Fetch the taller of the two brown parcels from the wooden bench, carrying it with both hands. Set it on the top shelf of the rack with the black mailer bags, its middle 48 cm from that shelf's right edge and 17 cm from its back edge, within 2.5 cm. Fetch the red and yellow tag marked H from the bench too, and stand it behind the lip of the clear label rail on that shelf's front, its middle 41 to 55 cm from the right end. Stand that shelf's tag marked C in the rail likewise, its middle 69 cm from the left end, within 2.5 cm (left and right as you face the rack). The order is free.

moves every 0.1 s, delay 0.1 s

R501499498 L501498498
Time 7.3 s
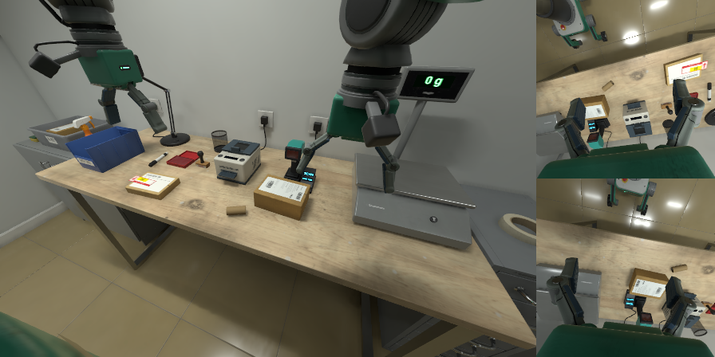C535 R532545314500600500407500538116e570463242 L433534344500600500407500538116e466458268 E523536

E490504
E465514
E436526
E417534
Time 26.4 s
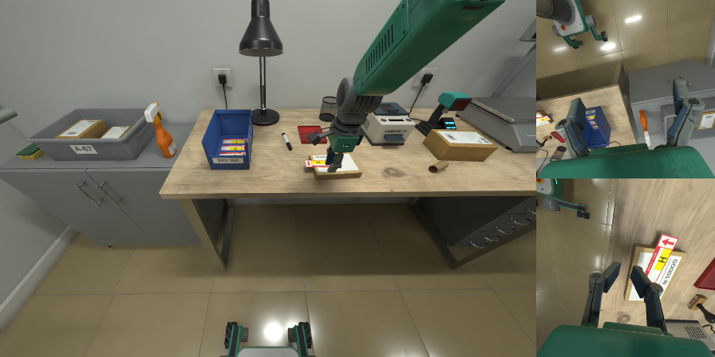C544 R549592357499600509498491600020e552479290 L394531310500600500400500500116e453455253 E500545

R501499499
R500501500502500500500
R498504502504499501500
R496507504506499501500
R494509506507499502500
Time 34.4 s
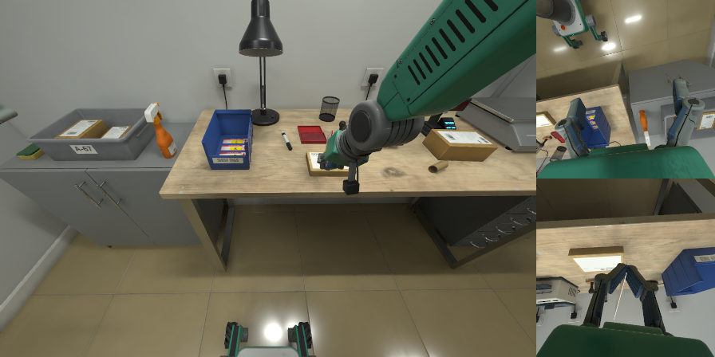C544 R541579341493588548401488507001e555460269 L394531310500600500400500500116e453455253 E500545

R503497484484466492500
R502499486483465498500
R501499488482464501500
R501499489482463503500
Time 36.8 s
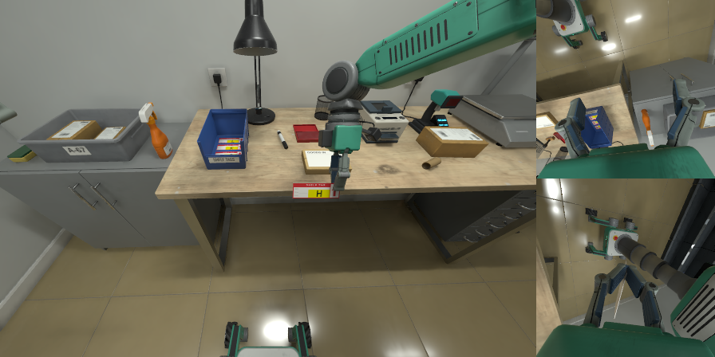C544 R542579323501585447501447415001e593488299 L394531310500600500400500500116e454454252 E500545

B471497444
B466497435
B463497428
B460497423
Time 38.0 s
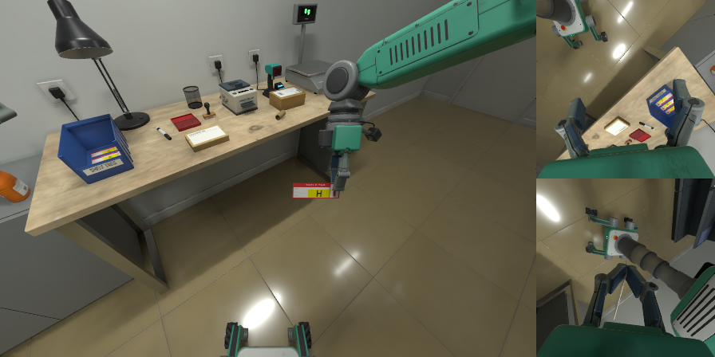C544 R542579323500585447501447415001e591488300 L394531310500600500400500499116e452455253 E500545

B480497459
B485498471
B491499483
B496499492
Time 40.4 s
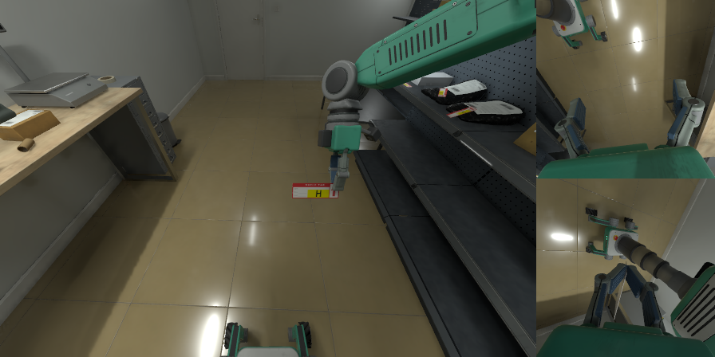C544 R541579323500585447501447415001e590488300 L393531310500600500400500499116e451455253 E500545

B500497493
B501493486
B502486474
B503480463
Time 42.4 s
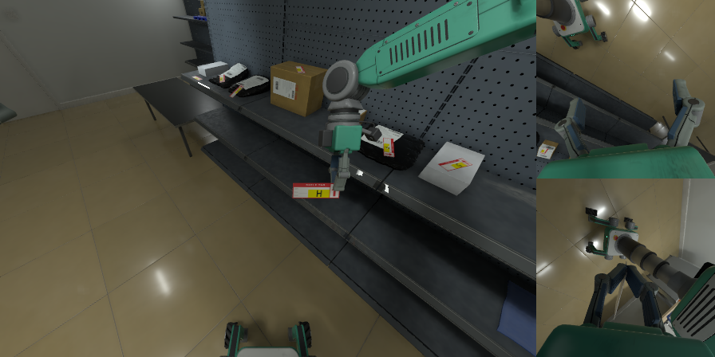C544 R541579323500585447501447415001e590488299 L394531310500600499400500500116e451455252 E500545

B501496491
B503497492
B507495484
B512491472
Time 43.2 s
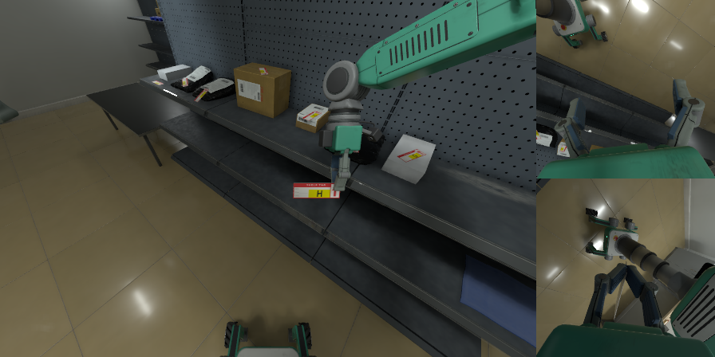C544 R543578324501585447501447415001e594488299 L395532310501600500400501500116e455455253 E500545

B529475426
B531474421
B531473419
B532473419
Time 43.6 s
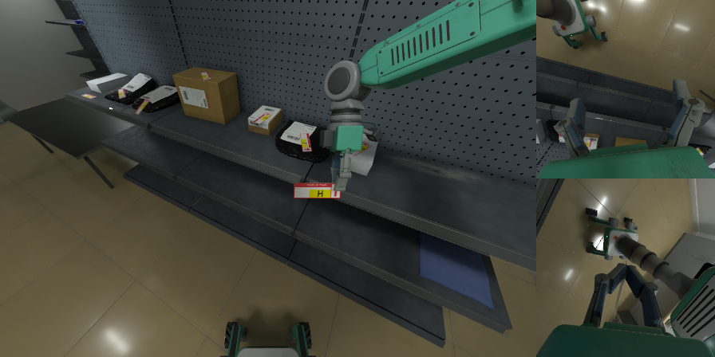C544 R543579323500585447501447415001e597488298 L395531310500600500400500500116e456455256 E500545

B531473420
B530474423
B528475427
B526478434
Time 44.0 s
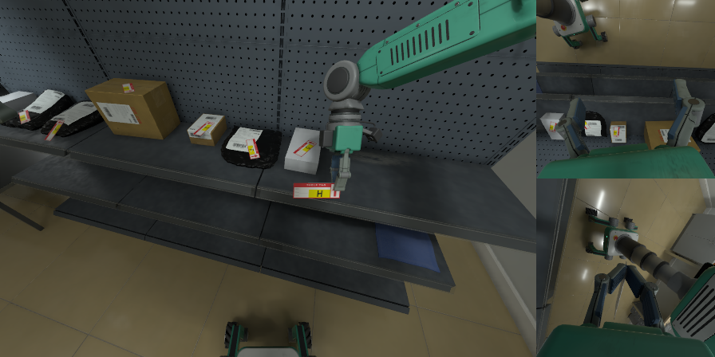C544 R542579323500585447501447415001e593488299 L394531310500600499400500500116e454455252 E500545

B523481443
B519484452
B515488463
B510492475
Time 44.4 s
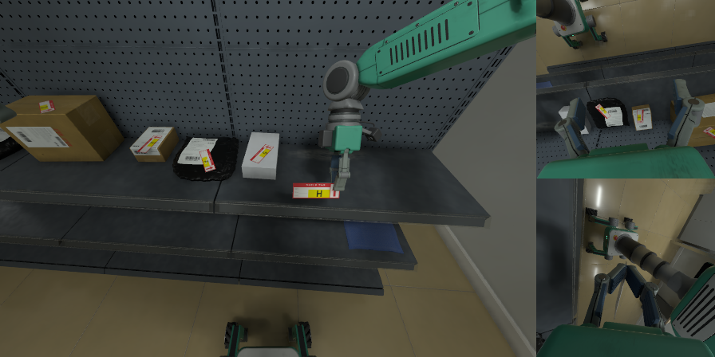C544 R542579323500585447501447415001e593488298 L394531310500600499400500499116e453455253 E500545

B505496487
hold
hold
hold
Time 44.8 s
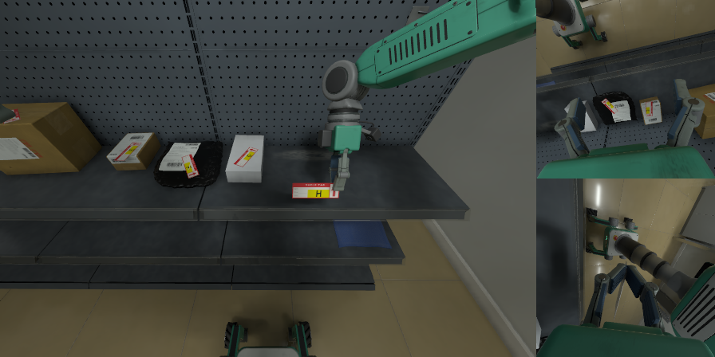C544 R541579323500585447501447415001e590488299 L393531310500600500400500499116e451454252 E500545

hold
hold
hold
hold
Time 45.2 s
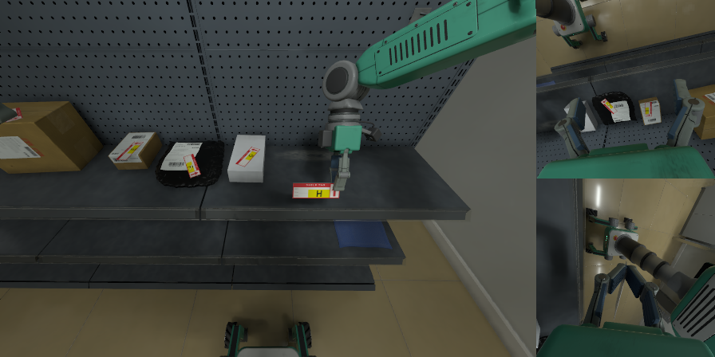C544 R542579323500585447501447415001e592488299 L394531310500600500400500500116e453455253 E500545

hold
hold
R502503502
R504509506
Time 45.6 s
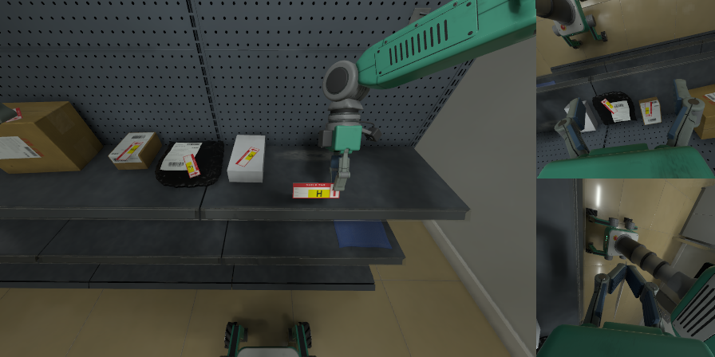C544 R542579323500585447501447415001e592488299 L394531310500600500400500500116e453455253 E500545

R506517512
R508524517
R510530521500501500500
R511534522
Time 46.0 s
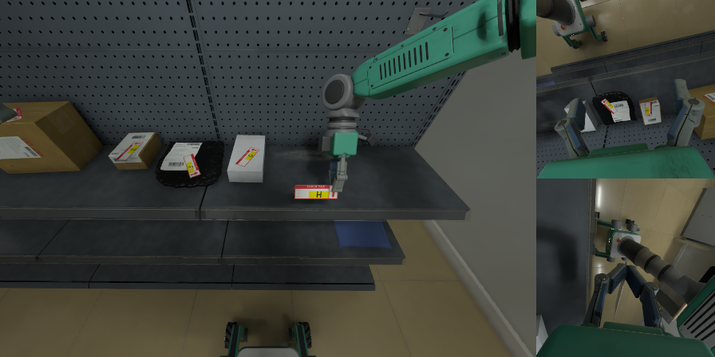C544 R545589331500585447501447415001e591496305 L394531310500600500400500500116e453455253 E500545

R510534519
R508531514
R504525509
R502519504
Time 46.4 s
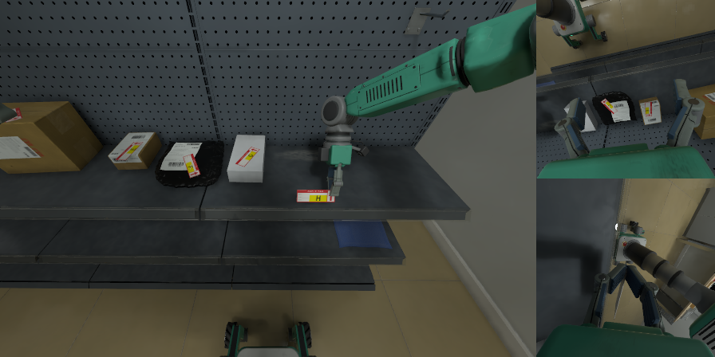C544 R548601337500584446500446416001e589505309 L394531310500600500400500500116e453455252 E500545

R501513501
R501508499
hold
hold
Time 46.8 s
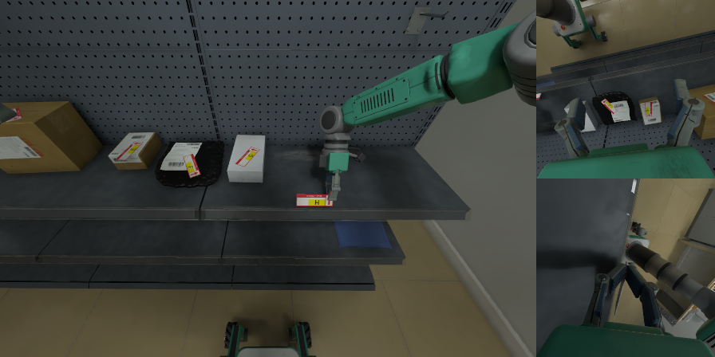C544 R549607338500585447500447415001e588510311 L394531310500600500400500500116e453455252 E500545

hold
R500501499500501500500
R500505499
R500508498
R500508498
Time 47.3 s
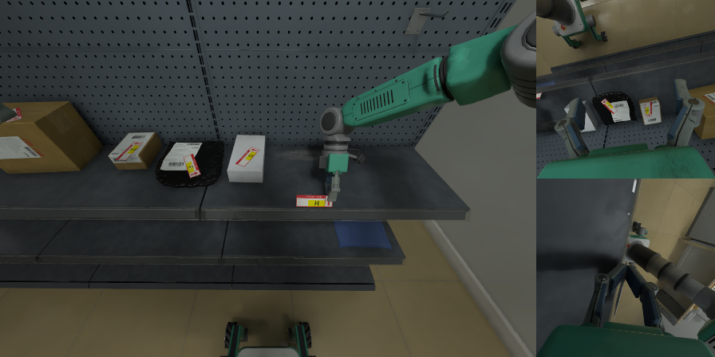C544 R549608338499585447499447415001e588511311 L394531310500600500400500500116e453455252 E500545

R500507497
R500506495
R500504494501500500500
R500504493
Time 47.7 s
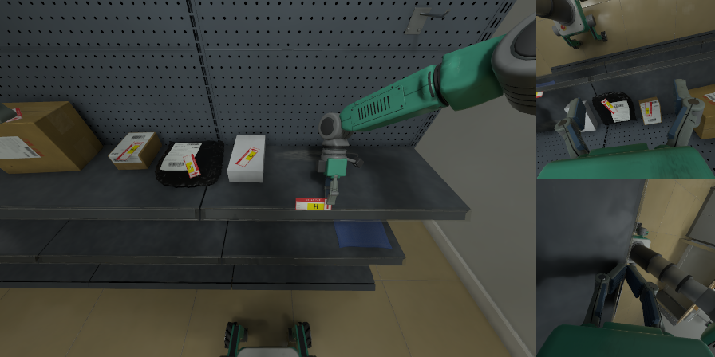C544 R549611338500585447500447415001e588512312 L394531310500600500400500500116e453455252 E500545

hold
hold
R500499499
hold
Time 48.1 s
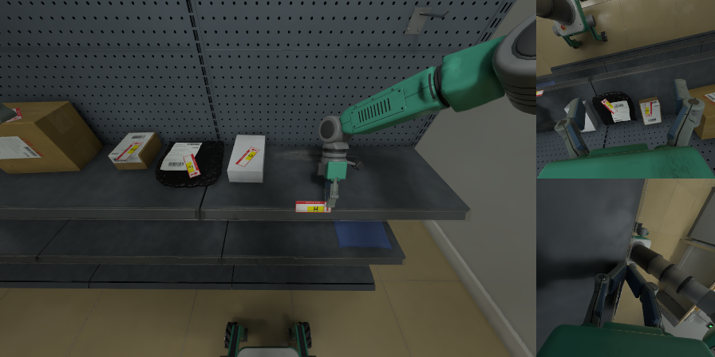C544 R548612336500585447500447415001e588512311 L394531310500600500400500500116e453455252 E500545

hold
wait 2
R500499498
hold
hold
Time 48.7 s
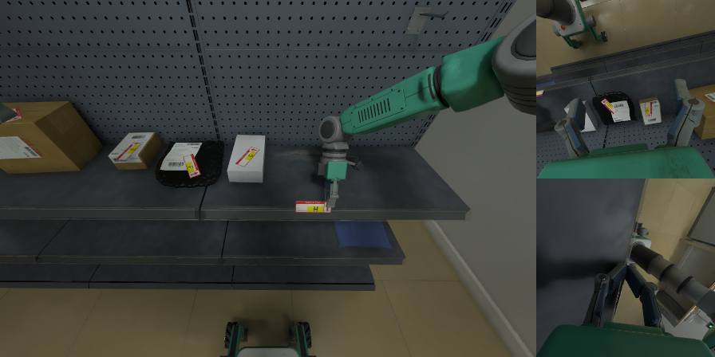C544 R548613336500585447500447415001e588512312 L394531310500600500400500500116e453455252 E500545

hold
R500499499500500500510
R500499499500500500508
hold
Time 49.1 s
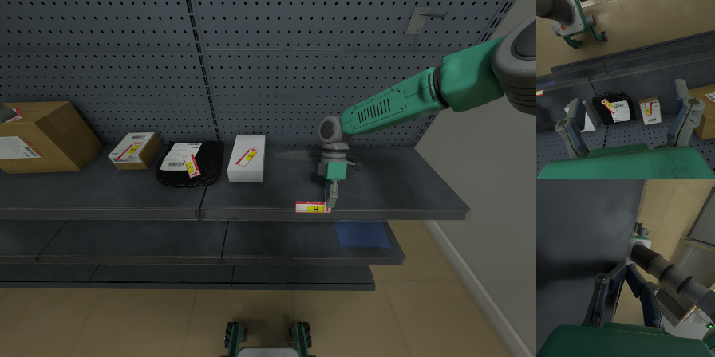C544 R548613336500585447500447415003e588512312 L394531310500600500400500500116e453455252 E500545

hold
hold
R500499499
R500497501
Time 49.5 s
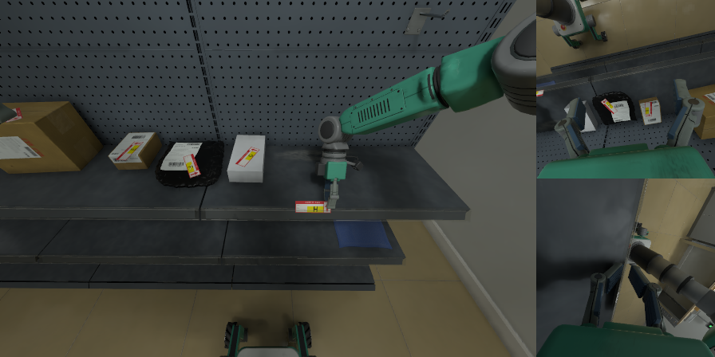C544 R548613336500585447500447415013e588512312 L394531310500600500400500500116e453455253 E500545

R500493503
R499489506501500500500
R498485509504500500500
R493487507510500500500
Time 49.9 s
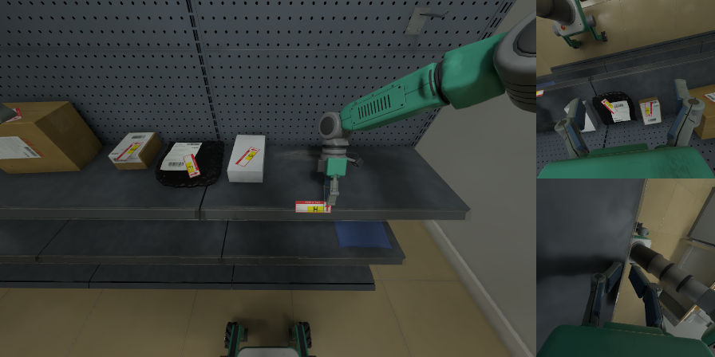C544 R548610338500585448499448415014e587511311 L394531310500600500400500500116e453455252 E500545

R486493502518500499500e498475491
R481497498525500499500
R478499497529500500500
R480499497526499500500
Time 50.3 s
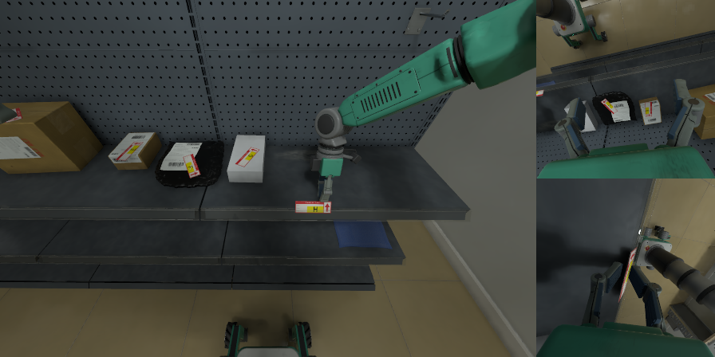C544 R542608340500597474499474403014e586501308 L394531310500600500400500500116e453455252 E500545

R485499498520500500500
R491498499513500500486
hold
hold
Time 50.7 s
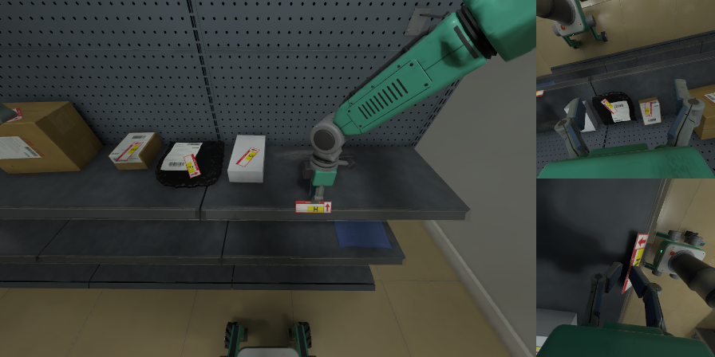C544 R536608339501600499500499400014e576488302 L394531310500600500400500500116e453455253 E500545

hold
hold
R500499499
hold
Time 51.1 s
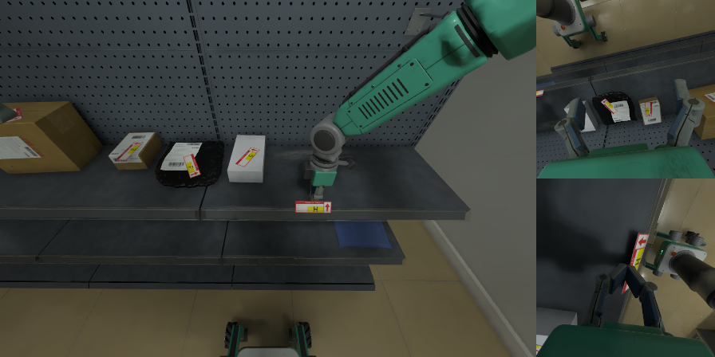C544 R536608339500600499500499400000e576488302 L394531310500600500400500500116e453455253 E500545

hold
R501500498
R501502496501500500500
R501505494
R500506493
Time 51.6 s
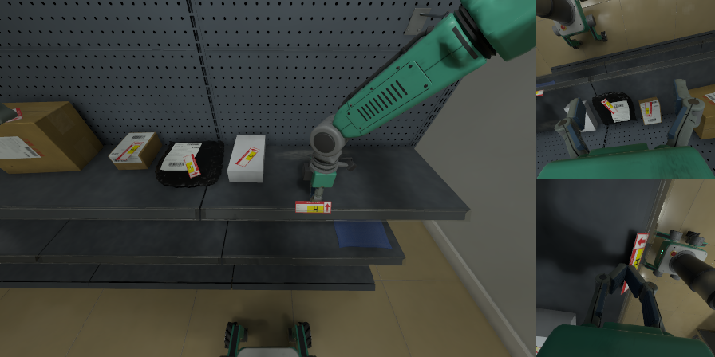C544 R536609338501600500500500400000e574488302 L394531310500600500400500500116e453455253 E500545

R500507493
R501507493
R501507493
R501507493
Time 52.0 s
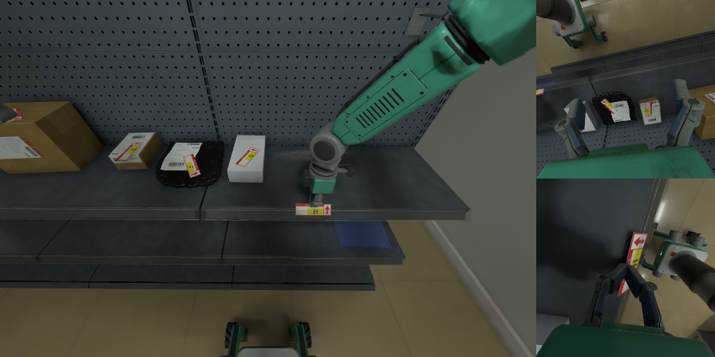C544 R536612336500600500500500400000e573489302 L394531310500600500400500500116e453455253 E500545

R500506494
R500504496
R501502497
hold
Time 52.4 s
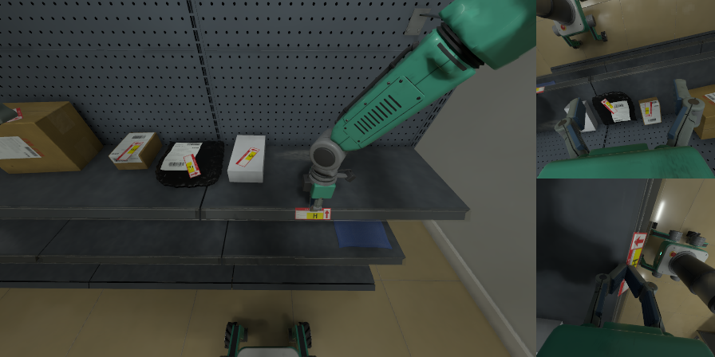C544 R536614334500600500500500400000e571489303 L394531310500600500400500500116e453455253 E500545

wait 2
R501497498
R502492499
R503483499498500500500
R505475497496500500523
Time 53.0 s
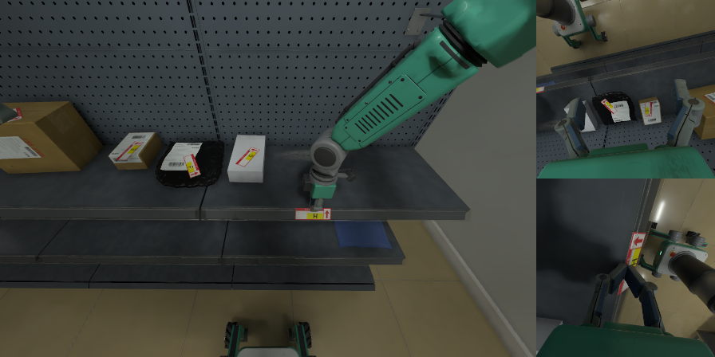C544 R536613334500600500500500400000e572489302 L394531310500600500400500500116e453455253 E500545

R510467492491500500500
R515461486485500500500
R520456481480500501500
R523453479477500501500
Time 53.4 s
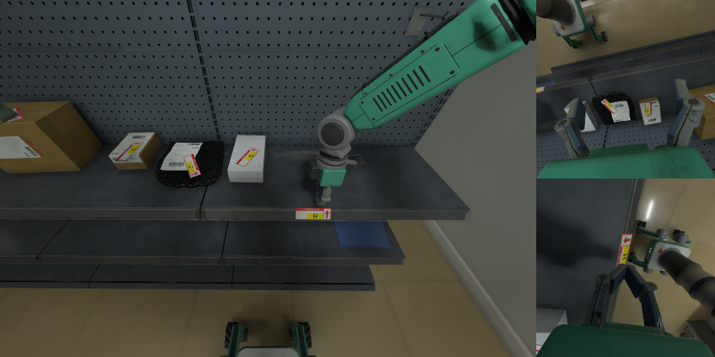C544 R541599330501599484500484401007e588484298 L394531310500600500400500500116e453455253 E500545

R523453478475500500500
R521456479476500500500
R516466483481500500500
R511477489487500500500
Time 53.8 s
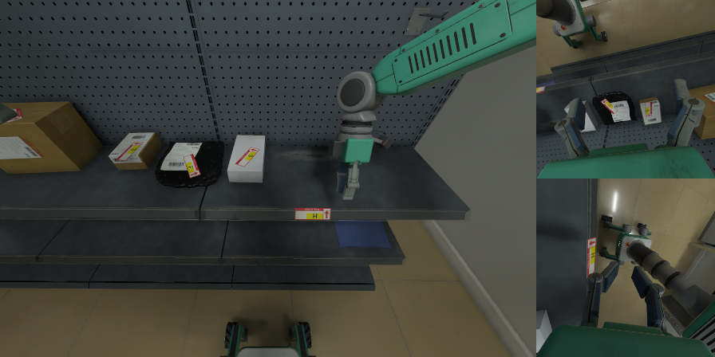C544 R550581322500589454500454411023e598484295 L394531310500600500400500500116e453455253 E500545

R506488493
hold
hold
hold
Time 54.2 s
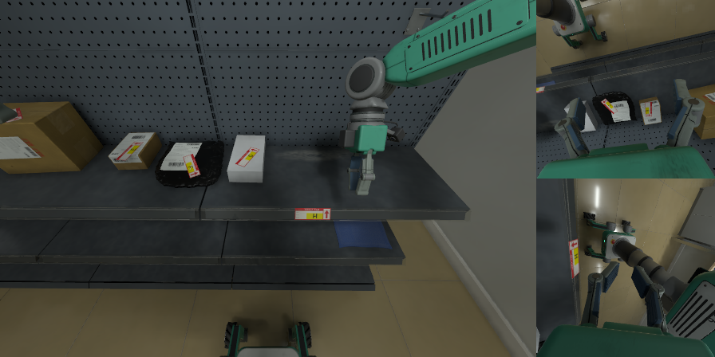C544 R552577320500585447500447415023e599484295 L394531310500600500400500500116e453455253 E500545

hold
B500503500
B500508500
B500513500
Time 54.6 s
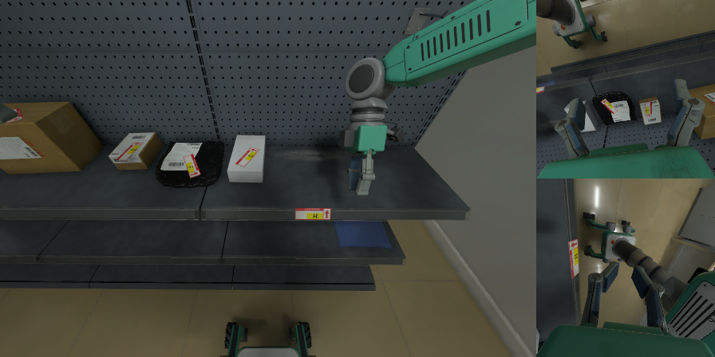C544 R552577320500585447500447415023e597484295 L394531310500600500400500499116e452455253 E500545

B500518500
B500522500
B500526499
B501529499
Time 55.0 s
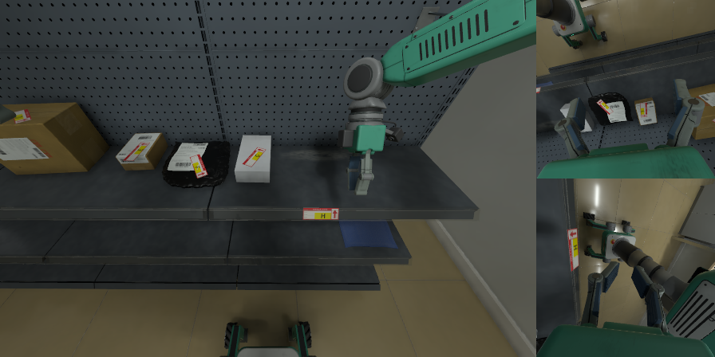C544 R551577320500585447500447415023e598484295 L393531310500600500400500499116e452455253 E500545

B501533500
B500537500
B500541500
B501545499
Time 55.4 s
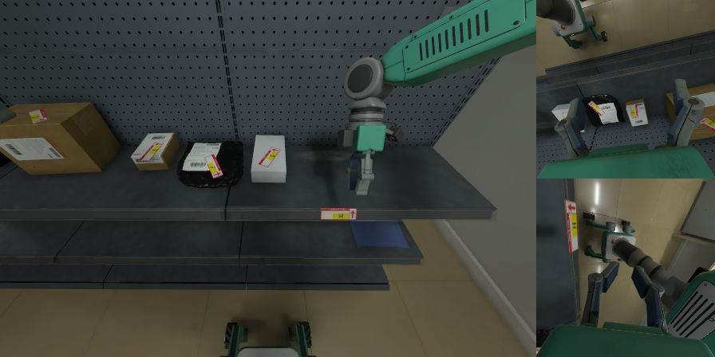C544 R551577320500585447500447415023e599484295 L393531310500600500400500500116e453455253 E500545

B501549499
B500552500
B500556500
B501559499
